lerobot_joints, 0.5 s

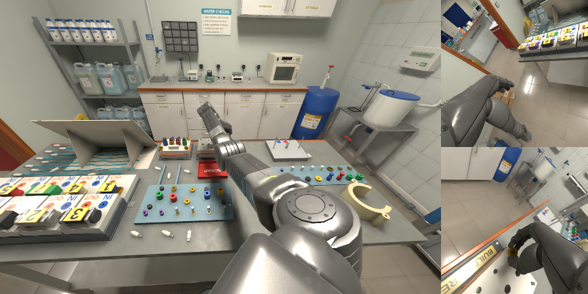R joints 65 27 11 33 -35 -94 79, 524 -620 74, 0 0 -100, -38 -93 0, 15, tips 12 32 124, 24 61 125, 6 63 125, -10 42 57, -22 41 51. L joints 74 102 -23 100 103 -102 5, 261 523 422, 0 0 -100, -100 0 0, 96, tips 15 12 123, 21 -106 124, 4 -106 125, -13 -107 122, -28 -104 102. Torso joints 321. Base. Head -48 38. Camera 60 -64 575, 51 -59 -62, -74 -67 2
{"right_j1.pos": 64.5, "right_j2.pos": 26.8, "right_j3.pos": 10.9, "right_j4.pos": 33.4, "right_j5.pos": -35.1, "right_j6.pos": -94.0, "right_j7.pos": 79.3, "right_grip.pos": 15, "right_thumb_x.pos": 12.2, "right_thumb_y.pos": 32.2, "right_thumb_z.pos": 123.9, "right_index_x.pos": 23.7, "right_index_y.pos": 60.6, "right_index_z.pos": 124.8, "right_middle_x.pos": 5.9, "right_middle_y.pos": 63.1, "right_middle_z.pos": 125.2, "right_ring_x.pos": -9.7, "right_ring_y.pos": 42.0, "right_ring_z.pos": 56.5, "right_little_x.pos": -21.6, "right_little_y.pos": 41.0, "right_little_z.pos": 51.5, "left_j1.pos": 74.4, "left_j2.pos": 102.4, "left_j3.pos": -22.6, "left_j4.pos": 100.1, "left_j5.pos": 102.6, "left_j6.pos": -102.3, "left_j7.pos": 5.4, "left_grip.pos": 100, "left_thumb_x.pos": 15.1, "left_thumb_y.pos": 12.0, "left_thumb_z.pos": 123.1, "left_index_x.pos": 21.1, "left_index_y.pos": -105.7, "left_index_z.pos": 124.2, "left_middle_x.pos": 4.0, "left_middle_y.pos": -106.2, "left_middle_z.pos": 125.3, "left_ring_x.pos": -12.5, "left_ring_y.pos": -106.9, "left_ring_z.pos": 121.5, "left_little_x.pos": -28.1, "left_little_y.pos": -104.4, "left_little_z.pos": 102.2, "t1.pos": 320.8, "forward.pos": 0.0, "left.pos": 0.0, "turn_left.pos": 0.0, "pan.pos": -48.2, "tilt.pos": 37.6}

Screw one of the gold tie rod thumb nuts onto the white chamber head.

{"right_j1.pos": 64.5, "right_j2.pos": 26.8, "right_j3.pos": 10.9, "right_j4.pos": 33.5, "right_j5.pos": -35.0, "right_j6.pos": -94.0, "right_j7.pos": 79.1, "right_grip.pos": 21, "right_thumb_x.pos": 12.4, "right_thumb_y.pos": 29.7, "right_thumb_z.pos": 124.0, "right_index_x.pos": 23.7, "right_index_y.pos": 63.9, "right_index_z.pos": 124.7, "right_middle_x.pos": 6.1, "right_middle_y.pos": 66.8, "right_middle_z.pos": 125.3, "right_ring_x.pos": -9.3, "right_ring_y.pos": 42.2, "right_ring_z.pos": 56.1, "right_little_x.pos": -21.2, "right_little_y.pos": 41.1, "right_little_z.pos": 51.4, "left_j1.pos": 74.4, "left_j2.pos": 102.4, "left_j3.pos": -22.6, "left_j4.pos": 100.1, "left_j5.pos": 102.6, "left_j6.pos": -102.3, "left_j7.pos": 5.4, "left_grip.pos": 100, "left_thumb_x.pos": 15.1, "left_thumb_y.pos": 12.0, "left_thumb_z.pos": 123.1, "left_index_x.pos": 21.1, "left_index_y.pos": -105.6, "left_index_z.pos": 124.2, "left_middle_x.pos": 4.0, "left_middle_y.pos": -106.2, "left_middle_z.pos": 125.3, "left_ring_x.pos": -12.5, "left_ring_y.pos": -106.9, "left_ring_z.pos": 121.5, "left_little_x.pos": -28.1, "left_little_y.pos": -104.4, "left_little_z.pos": 102.2, "t1.pos": 320.8, "forward.pos": 0.1, "left.pos": 0.0, "turn_left.pos": 0.0, "pan.pos": -48.1, "tilt.pos": 37.5}
